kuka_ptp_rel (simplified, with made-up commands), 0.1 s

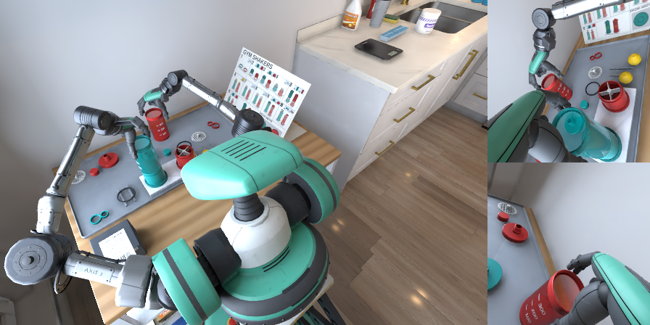R joints 118 3 -68 25 93 -62 -26, 796 -13 130, 13 13 -98, 69 70 19, 90, tips 15 -6 124, 24 100 125, 7 99 125, -10 40 66, -21 39 59. L joints 133 49 -80 98 103 -78 11, 569 116 206, -1 0 -100, -74 68 1, 85, tips 15 4 124, 24 -97 125, 6 -97 125, -10 -41 64, -22 -40 57. Torso joints 84. Base. Camera -116 193 786, 53 -39 -75, -61 -79 -2

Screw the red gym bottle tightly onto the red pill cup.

R: PTP_REL {A1 0.06, A2 -0.25, A3 0.06, A4 -0.53, A5 0.07, A6 -0.02, A7 -0.29}
R: GRIP(90.1)
L: PTP_REL {A1 1.80, A2 -1.38, A3 -1.44, A4 1.22, A5 -4.29, A6 -3.06, A7 12.41}
L: GRIP(84.8)
L: SET_ring({ring_x 0.0, ring_y -0.1, ring_z 1.2})
L: SET_little({little_x 0.7, little_y 0.1, little_z 1.5})
